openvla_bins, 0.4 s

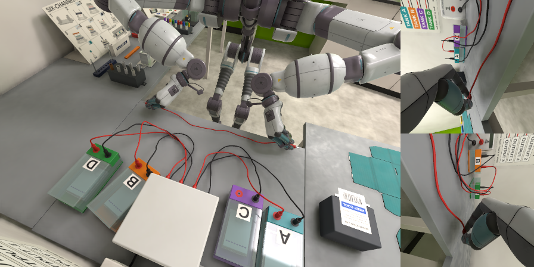R -224 -136 840, -81 14 57, -34 69 -64, 0, tips 21 43 153, 25 70 155, 9 56 78. L 352 38 735, 73 63 28, 34 -69 64, 0, tips 21 -46 153, 24 -73 155, 9 -56 79. Base. Camera 632, 4 -62 -78

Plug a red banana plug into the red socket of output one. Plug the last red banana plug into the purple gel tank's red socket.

149 129 98 130 116 114 0 128 128 128 128 128 128 128 128 128 116 121 100 137 121 140 0 128 128 128 128 128 128 128 128 128 128 128 128
